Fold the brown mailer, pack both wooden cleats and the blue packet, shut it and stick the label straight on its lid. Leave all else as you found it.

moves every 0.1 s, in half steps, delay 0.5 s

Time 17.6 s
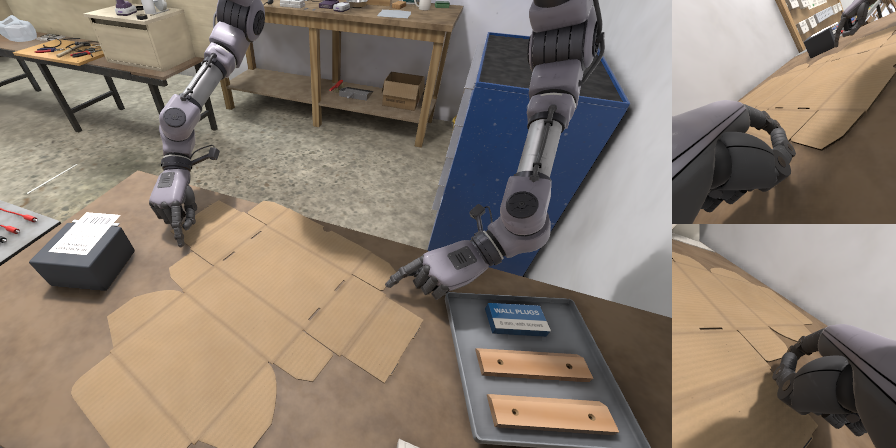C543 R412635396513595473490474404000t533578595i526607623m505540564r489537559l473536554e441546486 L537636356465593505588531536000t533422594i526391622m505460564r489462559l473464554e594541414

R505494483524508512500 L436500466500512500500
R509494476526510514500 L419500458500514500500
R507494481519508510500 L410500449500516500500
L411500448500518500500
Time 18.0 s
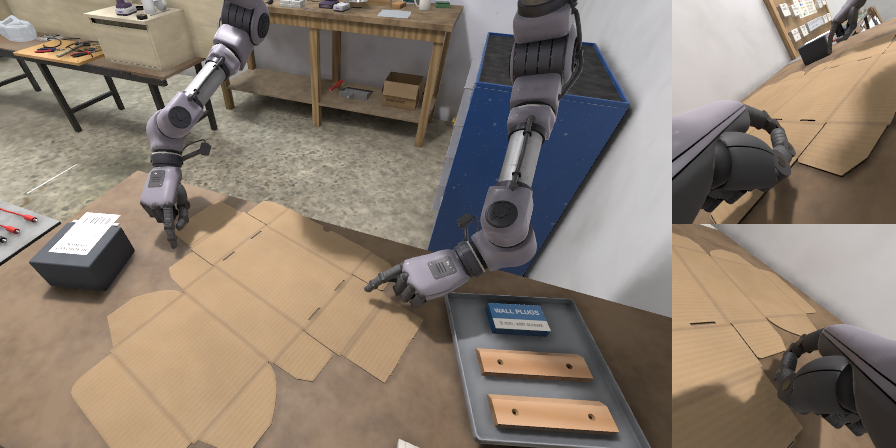C543 R410633395510598486489487401000t533578595i526610621m505540564r489537559l473536554e445548483 L527635352464593508590533529000t533422594i526390622m505460564r489462559l473464554e586546411

R499500501 L410500447499520501500
L411500448499522501500
L413506449499522496500
L416510455497522494500
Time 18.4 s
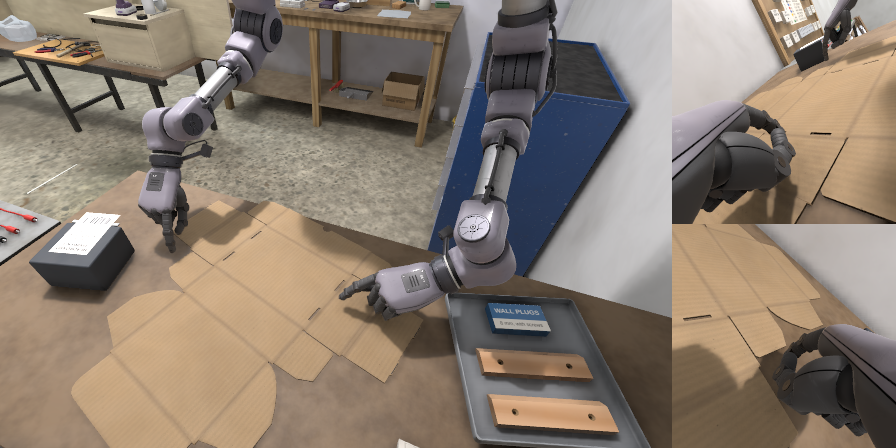C543 R410631392503600501485502401000t533578595i526610621m505540564r489537559l473536554e454550476 L514635346464593511592533522000t533422594i526390622m505460564r489462559l473464554e573551404

L444506471497516494500
L484502490
L503502503
hold
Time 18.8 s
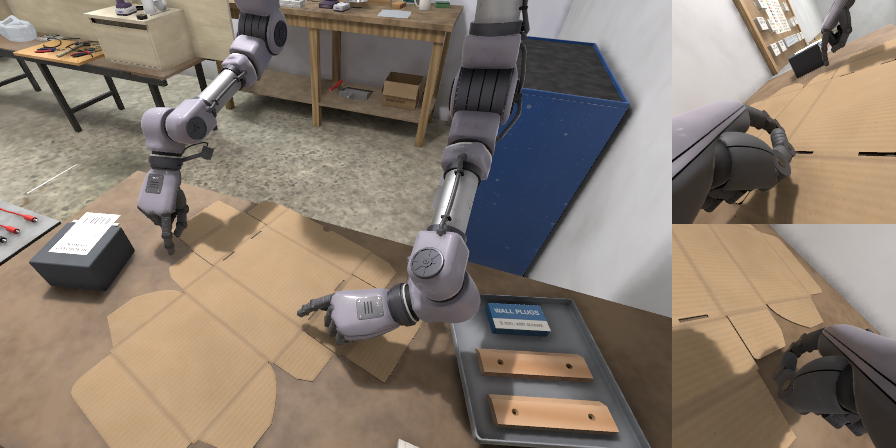C543 R410631392501600505483505402000t533578595i526610621m505540564r489537559l473536554e455551474 L495635335465592516594534508000t533422594i526390622m505460564r489462559l473464554e555554389

hold
hold
L501512499
L500522497
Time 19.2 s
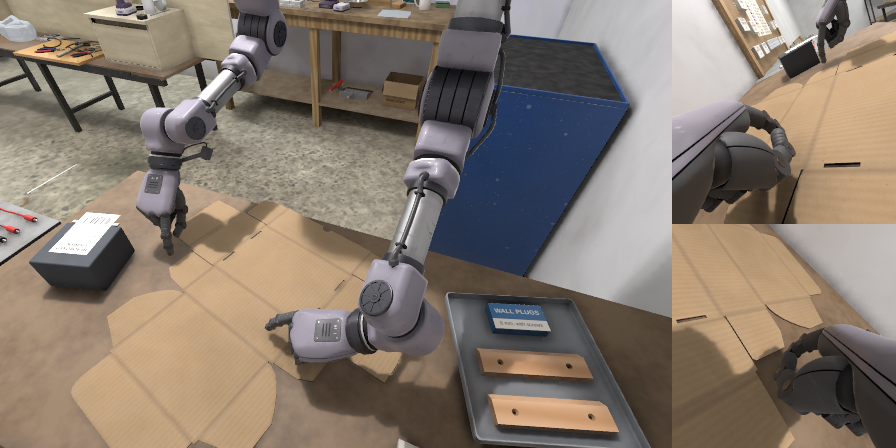C543 R410631392501600505483505402000t533578595i526610621m505540564r489537559l473536554e455551474 L484637328470594518595531497000t533422594i526390622m505460564r489462559l473464554e541550376

L503520494
L506514497
L508512500
L510512498
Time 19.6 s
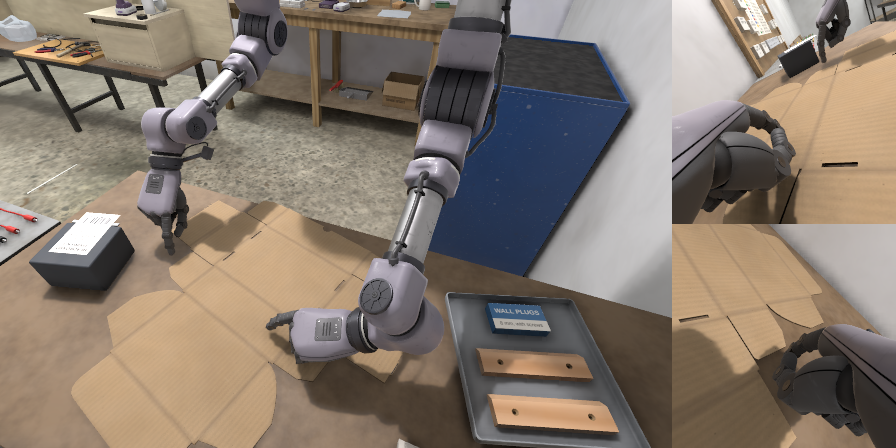C543 R410631392501600505483505402000t533578595i526610621m505540564r489537559l473536554e455551474 L484637329470594518595531497000t533422594i526390622m505460564r489462559l473464554e541550376

L510512498
L507514498
L506512500
L506508500500498497500i499507503
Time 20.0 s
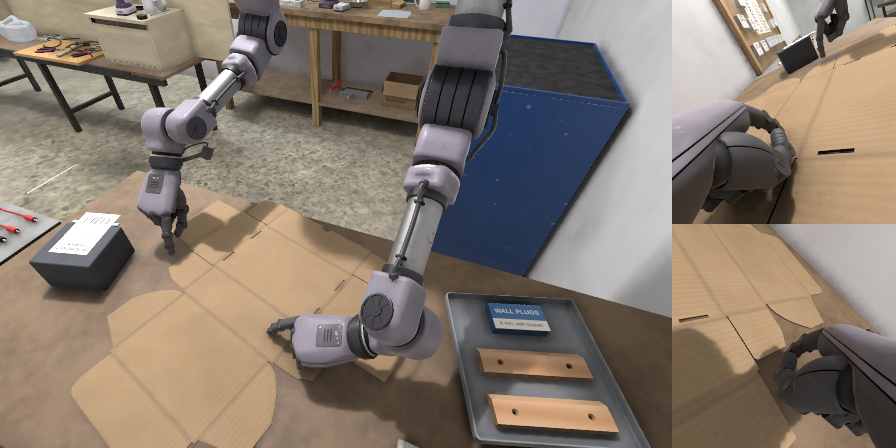C543 R410631392501600505483505402000t533578595i526610621m505540564r489537559l473536554e455551474 L484640328470594518595531497000t533422594i527388621m505460564r489462559l473464554e539548371

hold
Lt499501502i499509504
R501500499 L503508500t499502503i499510504
R503506497 L506510500i499512505
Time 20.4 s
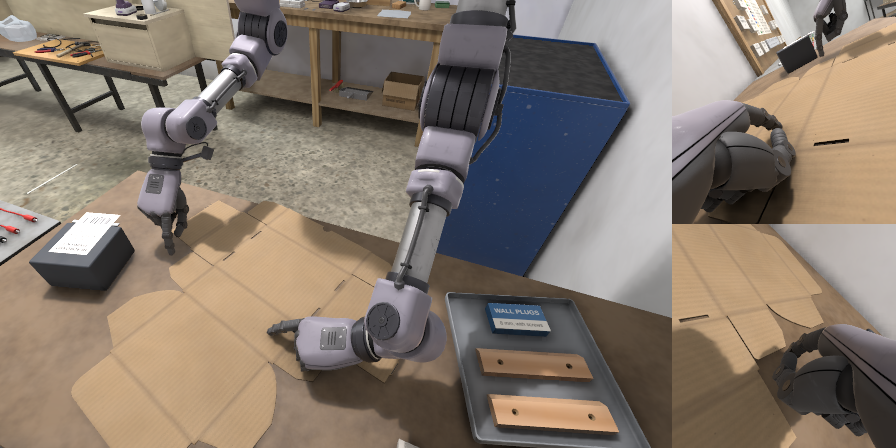C543 R410631392501600505483505402000t533578595i526610621m505540564r489537559l473536554e455551474 L485642328469593518595532497000t533422594i527383618m505460564r489462559l473464554e539547368

R504514496 L507512498i499513505
R504518496 Lt500503503i499514505
R506516494 Li498515506
R508510491 Lt500504504i498516506
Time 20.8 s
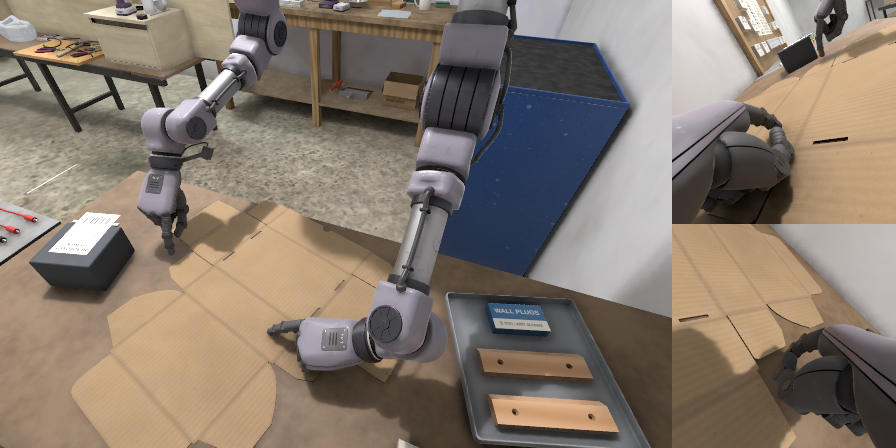C543 R410631392501600505483505402000t533578595i526610621m505540564r489537559l473536554e455551474 L485642328468593519594533497000t533421593i527382618m505460564r489462559l473464554e539547367

R511502491 Lt500504505i498518506
R514500491 Lt500505505i498519506
R514500491 Lt499505505i498520506
R513498493i500501500 Li498520506
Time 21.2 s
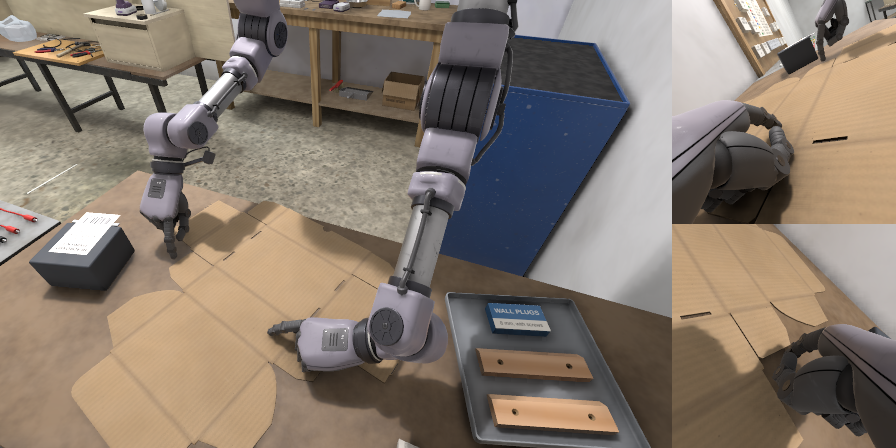C543 R411634391501600505483505402000t533578595i526610621m505540564r489537559l473536554e456551473 L485642328468593519594533497000t533420592i527382618m505460564r489462559l473464554e539546366

R511494497 Li498519506
R508486500 Li498520506
R508476497i501505498 Li498520506
R511470494 Li498521506
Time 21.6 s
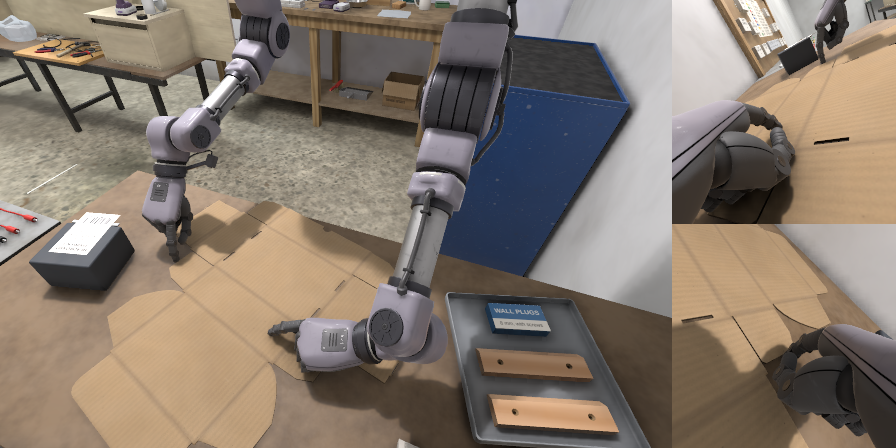C543 R412634389501600505483505402000t533578595i526608622m505540564r489537559l473536554e457552471 L485642328468593519594534497000t533422594i527385619m505460564r489462559l473464554e539546366

R515466493i501506498
R521464490 Lt500502503i498521506
R527464484i501507498 Li498522507
R531468480i501508497
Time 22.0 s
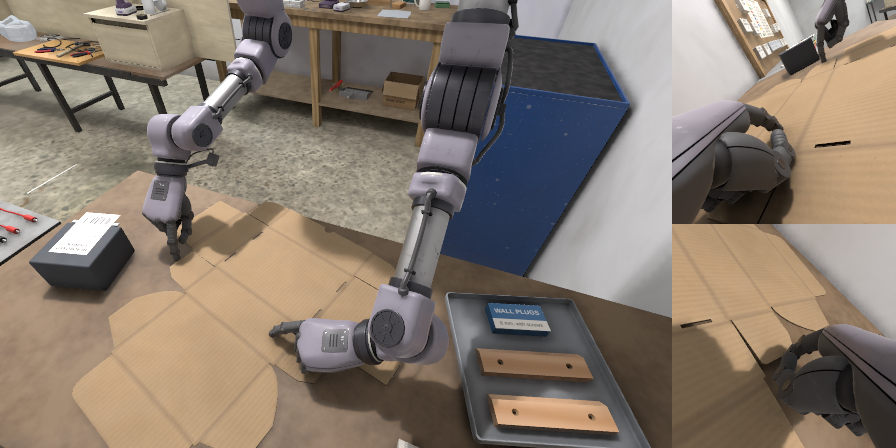C543 R413632389501600505482505402000t533578595i526607622m505540564r489537559l473536554e459552470 L485642327467593519594534497000t532423595i527387619m505460564r489462559l473464554e539546366

R528474482500496497500 Lt500501502i498524506
R503484500494488494500 Li498523506
R473494519488482489500i501508497 Lt500500501
R459512525486482489500i500501500 Lt501500500
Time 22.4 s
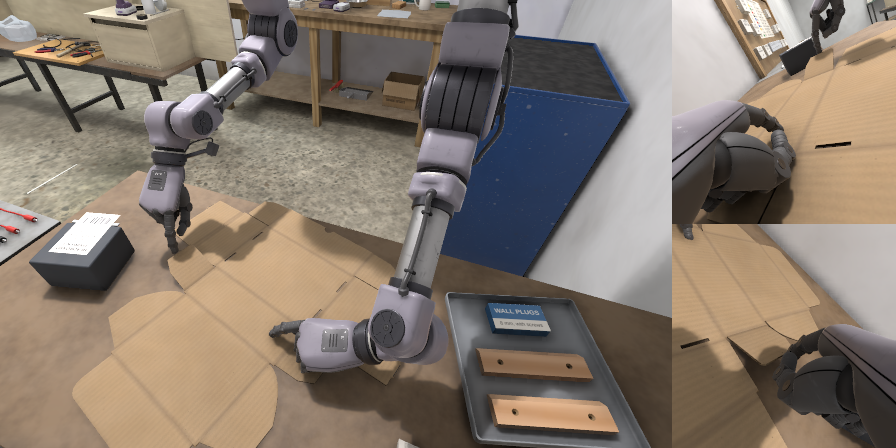C543 R415625387500600505482505402000t533578595i526607623m505540564r489537559l473536554e462551471 L485642327467592519594534498000t532423595i527388620m505460564r489462559l473464554e539546366

R464534523486484489500i500496501
R469548520486486489500 Lt500500499
R468550519486486489500i500497501 Lt499499498i498525506
R478548512486486489500
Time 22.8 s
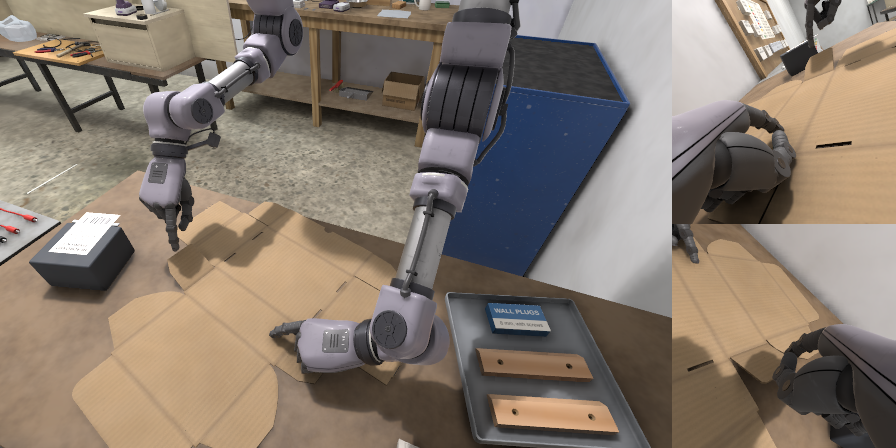C543 R417620385503600501487501401000t533578595i527614620m505540564r489537559l473536554e464550471 L485641327466592519594535498000t532423596i527388621m505460564r489462559l473464554e539546366

R489546503486486489500
R494548500484486488500 Li498524505
R494544497486486489500
R496528499490490493500 Li498525505
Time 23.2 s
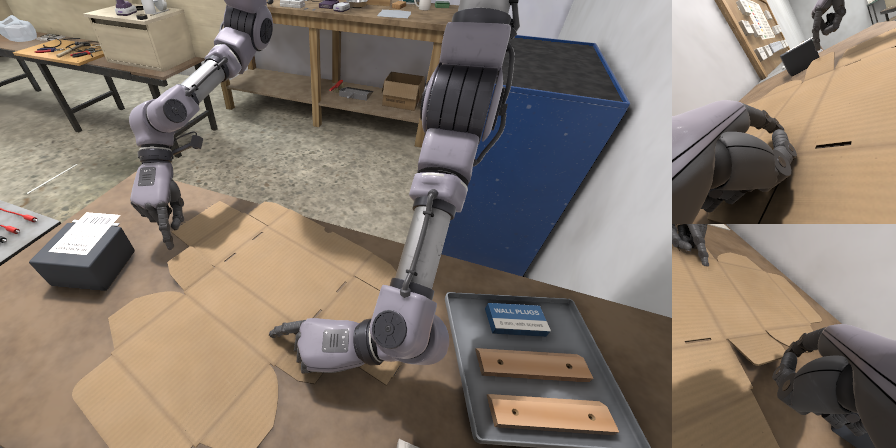C543 R411626389510599493497493400000t533578595i527611621m505540564r489537559l473536554e446549479 L485641327466592519594535498000t533423596i527388621m505460564r489462559l473464554e539546366

hold
Li498525505
hold
hold
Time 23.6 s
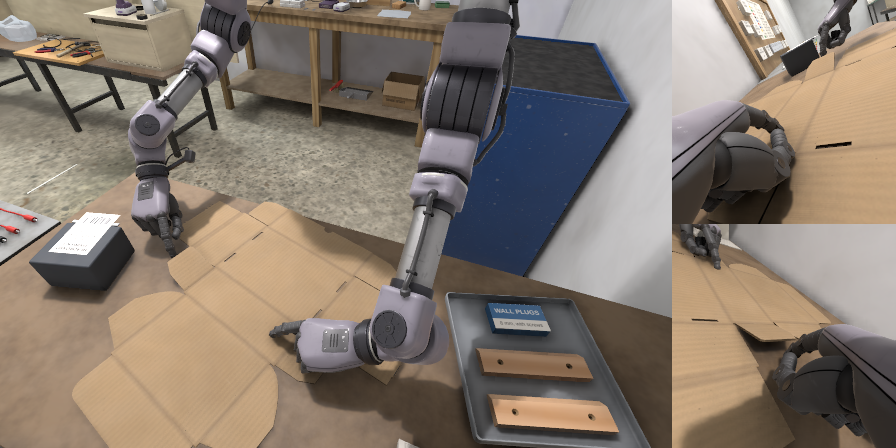C543 R407637390520596482507481402000t533578595i526610621m505540564r489537559l473536554e434549476 L485641327466592519594535498000t532422595i527389621m505460564r489462559l473464554e539546366

hold
R506502503
hold
Li497525506
R503500503
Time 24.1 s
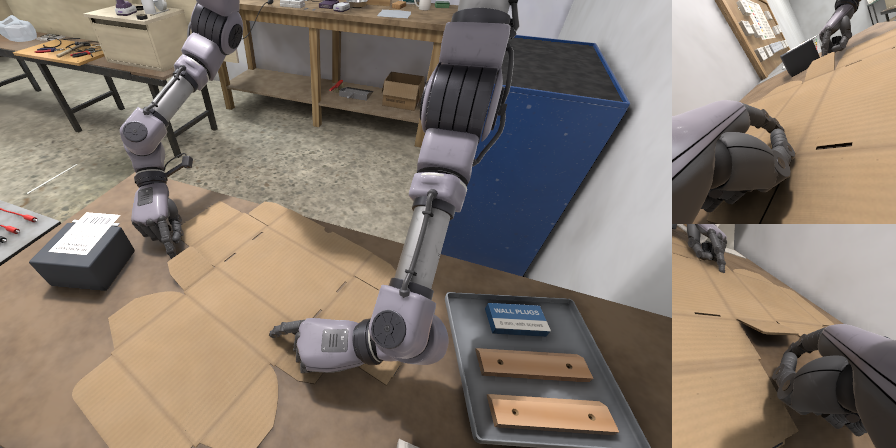C543 R407639389522595480510478403000t533578595i526610621m505540564r489537559l473536554e430549473 L485641327466592519594535498000t532422595i527389621m505460564r489462559l473464554e539546366

hold
Li497526506
R513498493
R532492478 Li497527505
R545482471
R539470474
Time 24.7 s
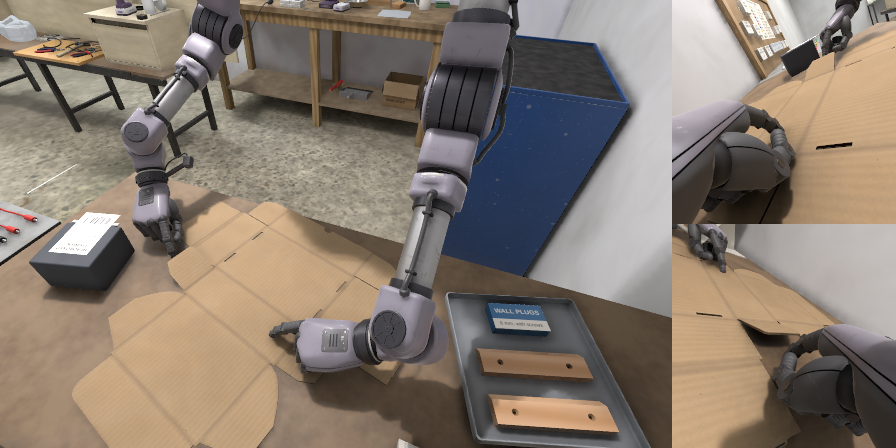C543 R407639389522595480510478403000t533578595i526610621m505540564r489537559l473536554e430549473 L485641327466592519594535498000t532422595i527389621m505460564r489462559l473464554e539546366

R535462478
R538460475
R545466471
R550476465
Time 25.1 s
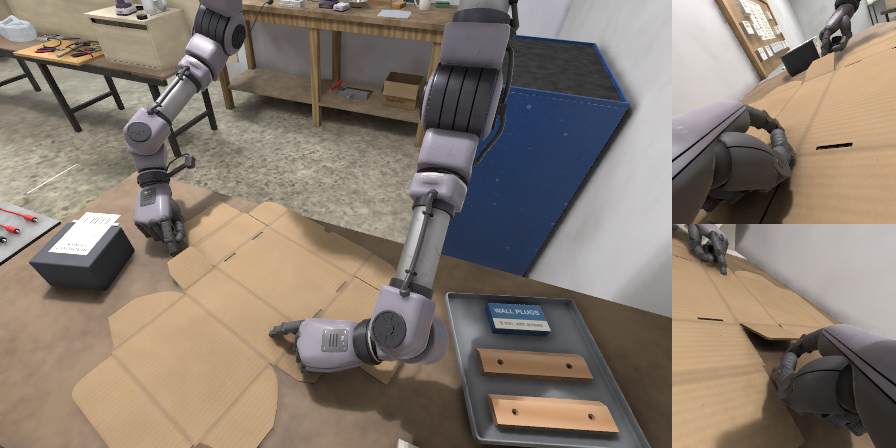C543 R410638387523595480510478403000t533578595i526610621m505540564r489537559l473536554e433550473 L485641327466592519594535498000t532422595i527389621m505460564r489462559l473464554e539546366

R556492462
R559508459i500502499
R554524464
R546534469
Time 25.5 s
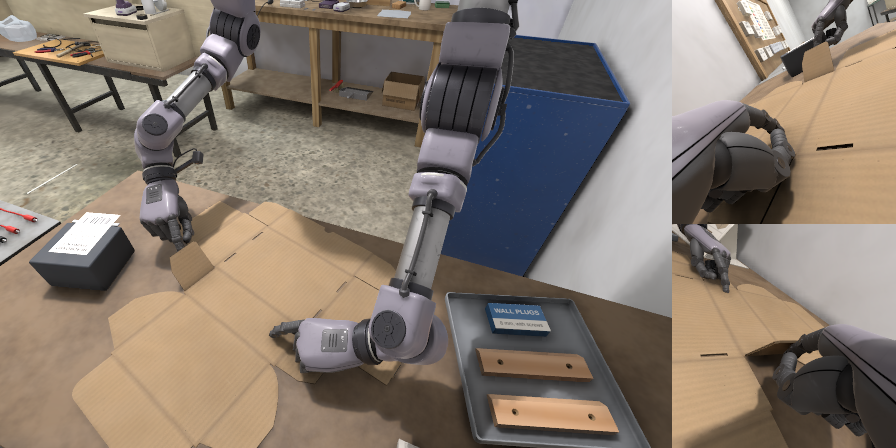C543 R418631382522595480510478403000t533578595i526610622m505540564r489537559l473536554e441551473 L485641327466592519594535498000t532422595i526390621m505460564r489462559l473464554e539546366

R535540478
R521538487500500500500
R511530497
R504522504 Li498525506
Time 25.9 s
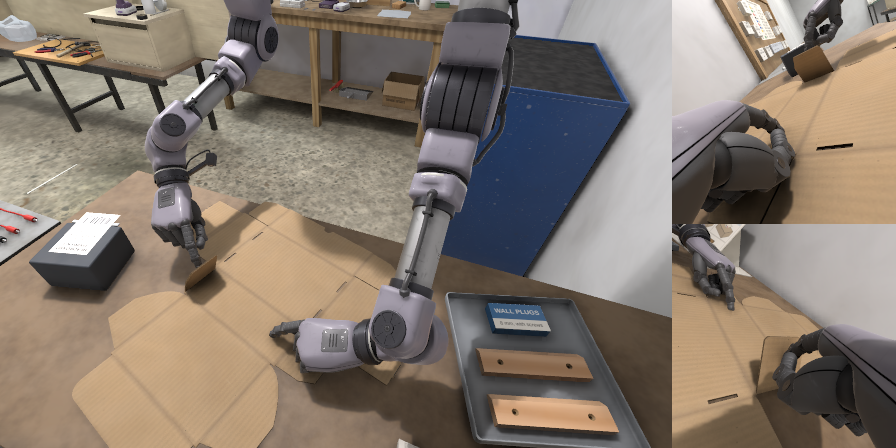C543 R428629374522595480510478403000t533578595i526609622m505540564r489537559l473536554e452553468 L485641327466592519594535498000t532422595i526390621m505460564r489462559l473464554e539546366

R500516508
hold
R501510504i500497501
hold
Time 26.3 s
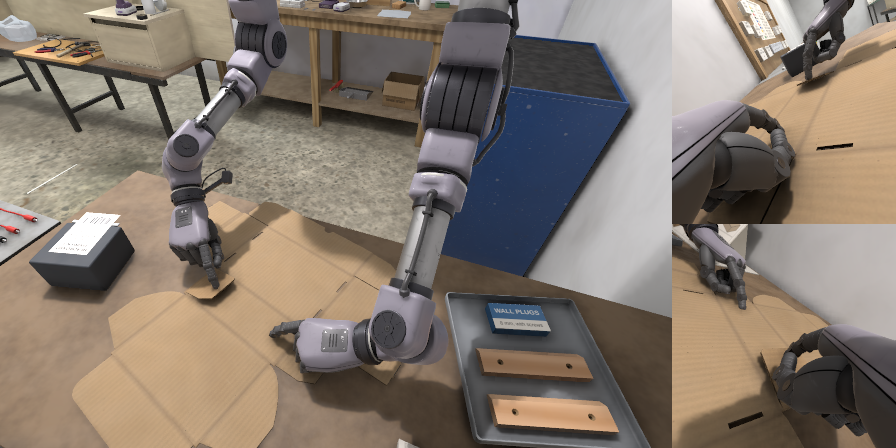C543 R436636368523595480510477403000t533578595i527611621m505540564r489537559l473536554e456554460 L485641327466592519594535498000t532422595i526390621m505460564r489462559l473464554e539546366

hold
Ri499493503
Ri499493504
R504498501i499492504 L510512504i498526505
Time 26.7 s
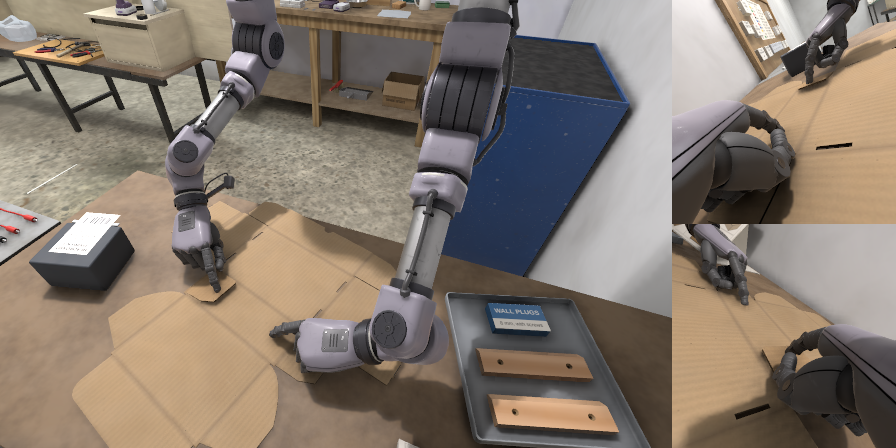C543 R436638369523595478510476403000t533578595i527615619m505540564r489537559l473536554e455554460 L485641327466592519594535498000t532422595i527389621m505460564r489462559l473464554e539546366

R507480498i499494503 L510498504
R508460500i499493503 L511484505
R506444508 L510476507i498521503
R500434517i500499500 L517472500498494490500i498516502
R498428523i500501499 L532468487497484483500i499508500
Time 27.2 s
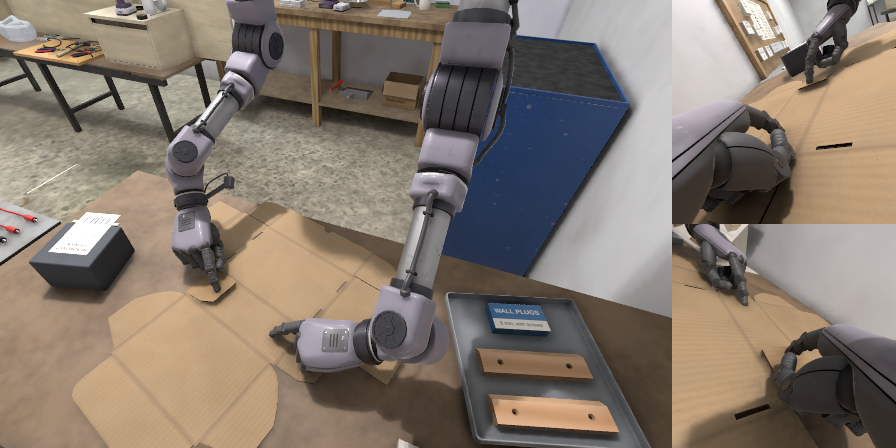C543 R436638369523595478510475404000t533578595i527614620m505540564r489537559l473536554e455554460 L485641327466592519594535498000t532422595i526389621m505460564r489462559l473464554e539546366

R503444520499494501500i500503499 L549470478495476479500i501488499
R514478511494480503500i500503499 L557476475494472477500i502481497
R521506498490470504500 L552484478495472479500i502483497
R522512491489466503500 L542488482495472479500i501489497
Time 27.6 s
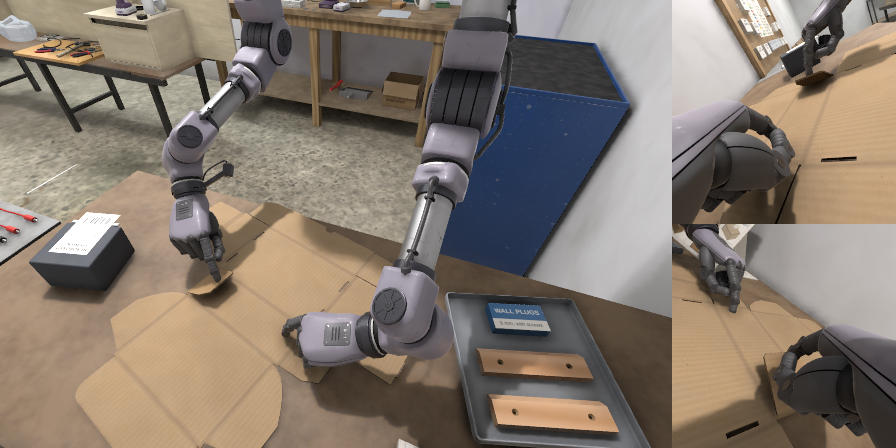C543 R437629370523595480510477403000t533578595i526606623m505540564r489537559l473536554e459553463 L487637327469593518595532498000t532422595i524412626m505460564r489462559l473464554e543550374

R528514491490466504500 L536494485494472477500i501492498
R532516489490466504500 L536498485494472477500
R541522486490466504500 L538502481494472477500
R545528485490466504500 L539508479494474477500
